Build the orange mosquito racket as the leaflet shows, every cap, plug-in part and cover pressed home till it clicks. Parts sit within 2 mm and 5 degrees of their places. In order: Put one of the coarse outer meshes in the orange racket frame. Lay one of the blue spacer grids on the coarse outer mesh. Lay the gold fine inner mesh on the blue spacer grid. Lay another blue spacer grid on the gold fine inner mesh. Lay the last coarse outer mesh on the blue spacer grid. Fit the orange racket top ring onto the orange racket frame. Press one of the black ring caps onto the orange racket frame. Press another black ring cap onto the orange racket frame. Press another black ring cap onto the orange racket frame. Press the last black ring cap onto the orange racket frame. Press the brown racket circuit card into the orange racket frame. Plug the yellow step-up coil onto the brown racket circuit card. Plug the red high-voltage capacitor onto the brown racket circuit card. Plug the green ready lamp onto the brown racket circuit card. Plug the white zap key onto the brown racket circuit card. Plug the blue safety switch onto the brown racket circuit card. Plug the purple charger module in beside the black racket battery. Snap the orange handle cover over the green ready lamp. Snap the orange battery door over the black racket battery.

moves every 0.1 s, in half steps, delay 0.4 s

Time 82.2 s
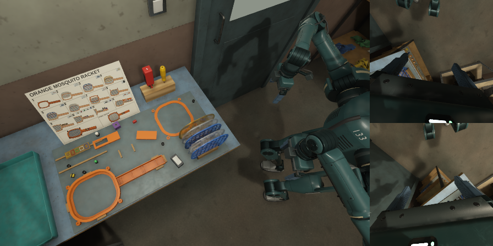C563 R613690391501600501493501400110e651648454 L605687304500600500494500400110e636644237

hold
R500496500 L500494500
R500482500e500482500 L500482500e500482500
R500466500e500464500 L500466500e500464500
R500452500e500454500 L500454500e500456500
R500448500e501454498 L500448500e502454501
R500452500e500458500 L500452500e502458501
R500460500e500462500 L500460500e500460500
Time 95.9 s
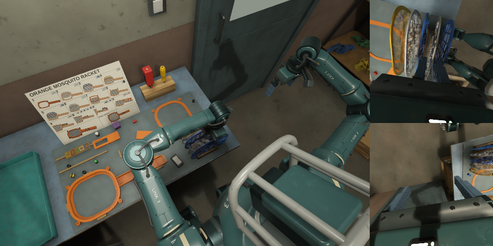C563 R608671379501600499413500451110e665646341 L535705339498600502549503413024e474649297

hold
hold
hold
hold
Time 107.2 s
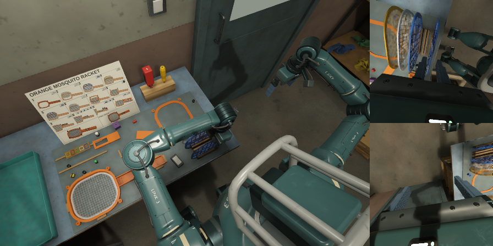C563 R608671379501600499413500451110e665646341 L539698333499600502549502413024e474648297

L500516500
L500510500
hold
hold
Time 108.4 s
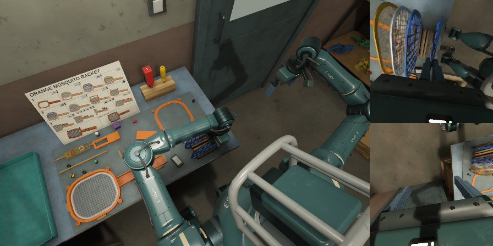C563 R608671379501600499413500451110e665646341 L539705334499600502549502413003e474652297

L500476500
L498450499
L486436492
L469440481
L442460467e449474462
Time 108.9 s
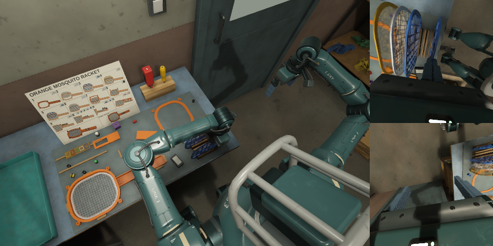C563 R608671379501600499413500451110e665646341 L539704333499600502549502413002e474652297

L416480454
L404492450
L404496450
L407498450
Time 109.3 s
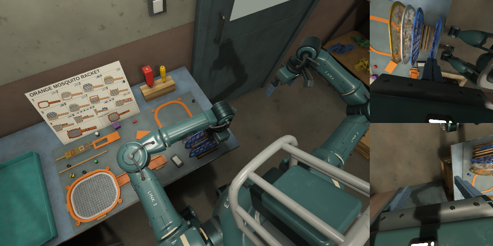C563 R608671379501600499413500451110e665646341 L534692331499600502549502413002e471646295

L407496450
L406496451500500503500
L404498454503500502500
L403502459505500504500
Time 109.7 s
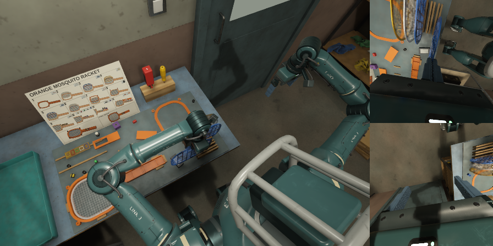C563 R608671379501600499413500451110e665646341 L514690319499600502549502413002e455645280

L402504463506500505500
L400508465511500506500
L400510469514500508500e478516389
L398510471515500510500e488512386
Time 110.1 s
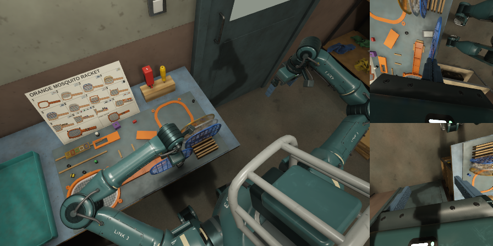C563 R608671379501600499413500451110e665646341 L493689308498600504549504413002e441648260

L400508472515500510500
L398510471515500510500
L398510471515500510500
L398510471514500508500
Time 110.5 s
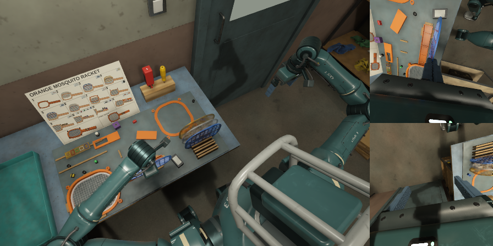C563 R608671379501600499413500451110e665646341 L471691300493599513549514414002e435653236

L398508471514500508500
L397510472515500510500
L398510471517500508500
L398508471517500508500
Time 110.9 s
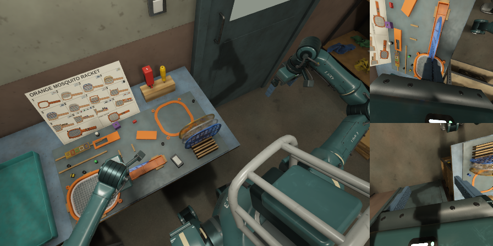C563 R608671379501600499413500451110e665646341 L449693293486596524547527416002e436657212

L401510470515498510500
L413520475514498508500
L428532479511500506500
L456536488506500505500
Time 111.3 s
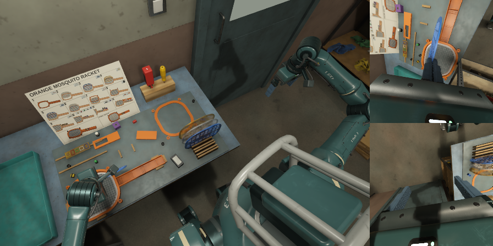C563 R608671379501600499413500451110e665646341 L427696285481592535545540420002e442659195

L484536495
L498522499
hold
L502500501
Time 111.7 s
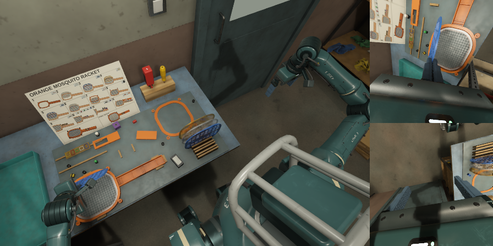C563 R608671379501600499413500451110e665646341 L409701279475587542543549424002e447659186

hold
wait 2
L496512505
L495522509500500497500
L495522509
